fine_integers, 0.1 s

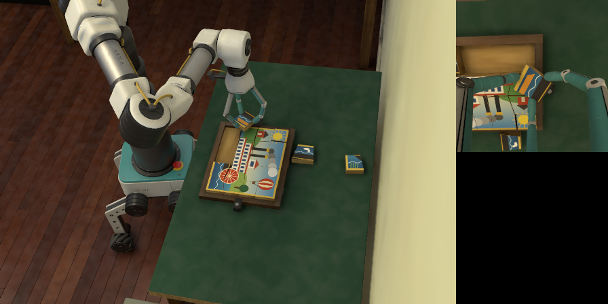R 387 -241 66, 0 -1 -100, 70 71 0, 48, tips 0 -30 199, 27 15 199, -27 15 199. Base. Camera 470 -1375 1354, -8 62 -78, 99 0 -10
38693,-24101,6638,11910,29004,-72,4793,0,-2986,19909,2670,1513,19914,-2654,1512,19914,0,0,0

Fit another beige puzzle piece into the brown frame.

35588,-28602,6620,18366,25444,-84,3300,0,-2695,19850,1870,1313,19714,-1893,1268,19737,-3,-14,0
